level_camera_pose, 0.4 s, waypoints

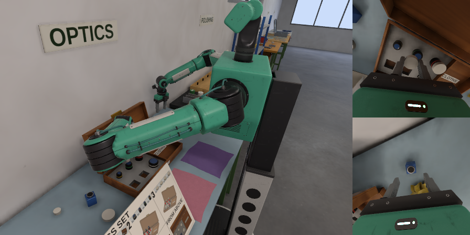R -69 699 1383, -1 100 0, 62 1 78, 68. L -214 720 848, 1 100 0, 18 0 98, 37. Base. Camera 829, 3 48 88, 100 -6 0
R483675596499600500562501578068 L447680462501600500518500598037 B500500500

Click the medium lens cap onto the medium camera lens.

L448681468501600500518500598027
